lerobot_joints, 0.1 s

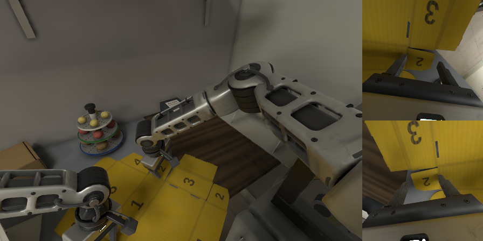R joints 91 19 -123 83 79 -66 33, 505 -145 42, 17 -23 -96, -57 77 -29, 78. L joints 88 18 -119 104 -90 76 -57, 324 92 41, -17 23 -96, -58 76 29, 78. Torso joints 467. Base. Head -25 36. Camera 120 -37 536, 73 -34 -59, -42 -91 0
{"right_j1.pos": 91.0, "right_j2.pos": 19.1, "right_j3.pos": -123.1, "right_j4.pos": 83.0, "right_j5.pos": 79.1, "right_j6.pos": -66.0, "right_j7.pos": 33.1, "right_grip.pos": 71, "left_j1.pos": 87.7, "left_j2.pos": 17.9, "left_j3.pos": -119.0, "left_j4.pos": 104.3, "left_j5.pos": -90.1, "left_j6.pos": 75.7, "left_j7.pos": -57.1, "left_grip.pos": 71, "t1.pos": 467.2, "forward.pos": 0.0, "left.pos": 0.0, "turn_left.pos": 0.0, "pan.pos": -25.1, "tilt.pos": 36.0}

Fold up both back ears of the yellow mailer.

{"right_j1.pos": 86.7, "right_j2.pos": 23.0, "right_j3.pos": -118.7, "right_j4.pos": 76.6, "right_j5.pos": 87.3, "right_j6.pos": -62.1, "right_j7.pos": 19.9, "right_grip.pos": 71, "left_j1.pos": 86.7, "left_j2.pos": 24.8, "left_j3.pos": -121.2, "left_j4.pos": 112.6, "left_j5.pos": -102.0, "left_j6.pos": 66.4, "left_j7.pos": -52.2, "left_grip.pos": 71, "t1.pos": 467.4, "forward.pos": -0.1, "left.pos": 0.0, "turn_left.pos": 0.0, "pan.pos": -25.0, "tilt.pos": 35.9}
